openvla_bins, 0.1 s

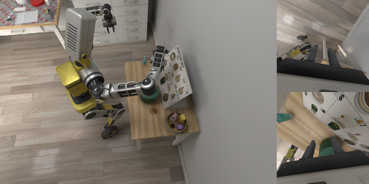R 143 -172 1238, 1 46 89, 86 44 -24, 51. L -236 -529 1410, 1 46 89, 96 -24 11, 34. Base. Camera 1200, -1 -46 -89

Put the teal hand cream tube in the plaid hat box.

120 113 137 128 122 118 118 128 128 128 128 128 128 79 128 128 128
